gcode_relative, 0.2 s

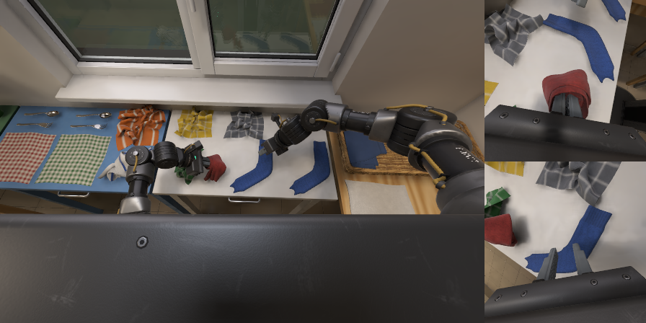R 505 -92 891, 13 39 -91, 57 -78 -25, 30. L 462 122 862, 20 -65 -73, -98 -17 -12, 3. Base. Head 0 64. Camera 112 0 1604, 43 0 -90, 0 -100 0

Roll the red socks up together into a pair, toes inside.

T1 G91 G1 X-2.0 Y-6.0 Z4.6 A4.8 B2.7 C-5.8 S36.0
T2 G91 G1 X1.9 Y-2.7 Z4.6 A-3.9 B-2.5 C-1.0 S4.4
